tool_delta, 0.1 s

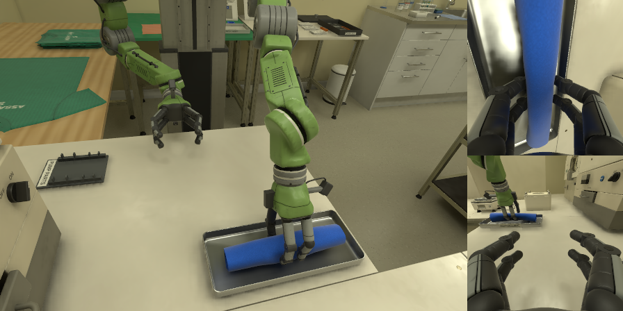R -114 420 587, 25 17 -95, -97 0 -26, 80, tips 18 -48 146, 18 48 146, -18 48 147, -18 -48 147. L 143 481 305, 10 92 -38, 24 -40 -89, 22, tips 18 18 146, 18 -20 147, -18 -21 147, -18 19 147. Base. Camera 516, 4 63 78, 100 -7 0

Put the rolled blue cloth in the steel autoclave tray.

R500500500500500500499t500500500i500500500m500500500 L500494504500500500497t500498499i500503499m500503499r500498499 B500500500
